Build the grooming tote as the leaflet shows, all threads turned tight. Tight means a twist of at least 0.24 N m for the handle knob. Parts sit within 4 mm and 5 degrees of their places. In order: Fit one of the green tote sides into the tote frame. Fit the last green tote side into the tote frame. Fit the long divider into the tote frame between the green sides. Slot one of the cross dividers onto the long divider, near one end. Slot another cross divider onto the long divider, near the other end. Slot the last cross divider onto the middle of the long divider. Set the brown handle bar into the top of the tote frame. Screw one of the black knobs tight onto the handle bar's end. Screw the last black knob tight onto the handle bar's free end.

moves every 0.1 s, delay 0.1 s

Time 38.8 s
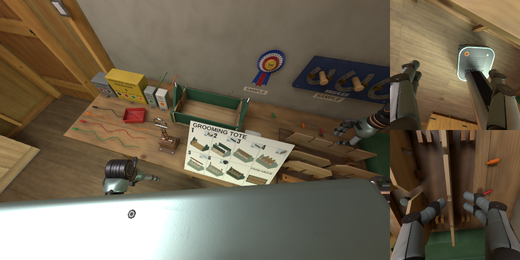C560 R678649325501600504531496595031t500475645i512524647m488524647e631577258 L432678277500600500600500507126t500575645i512426647m488426647e433621197

hold
hold
hold
hold
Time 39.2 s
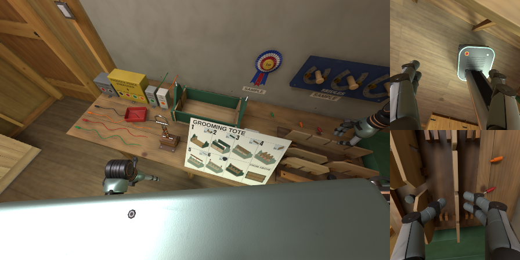C560 R678649327501600504531496595031t500475645i512524647m488524647e630578261 L432678279500600500600500507126t500575645i512426647m488426647e433621200

hold
hold
R499497496500500500500
hold
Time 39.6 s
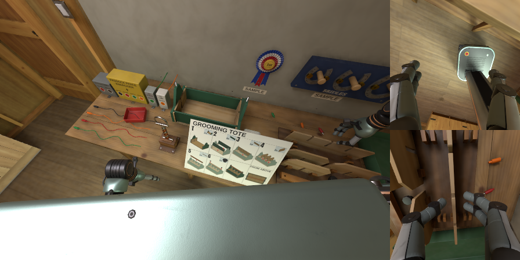C560 R678648327501600504531496595031t500475645i512524647m488524647e630578261 L432678279500600500600500507126t500575645i512426647m488426647e433621200

R499500500t500504500i500495500m500496500
R499505500501500500500i500494500m500495500
R500511498t500505500m500495500
R500515496t500504500i500494500m500495500
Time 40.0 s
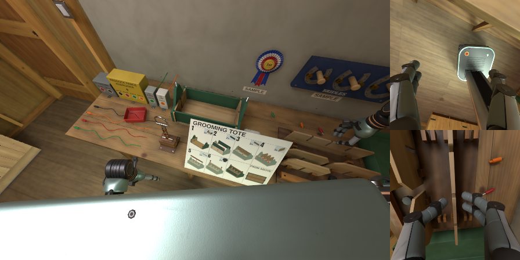C560 R678651327501600504531495595023t500479645i512519647m488520647e630579261 L432678279500600500600500507126t500575645i512426647m488426647e433621199

R499516497t500504500i500494500m500495500
R499516498t500504500i500494500m500495500
R498515499t500504500i500494500m500495500
R499513500500500499500t500504500i500494500m500495500
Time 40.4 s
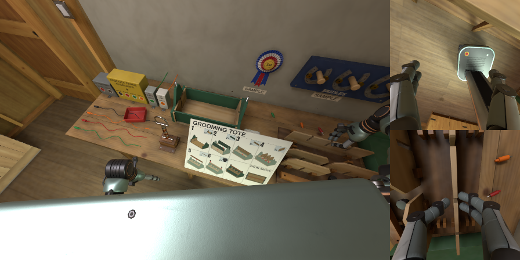C560 R678659326501600505531495595011t500484645i512512647m488514647e628583264 L432678279500600500600500507126t500575645i512426647m488426647e433621200

R499512500t500504500i500494499m500495500
R499507499t500504500i500494499m500495500
Rt500504500i500499500m500495500
R499499498t500499500m500495500
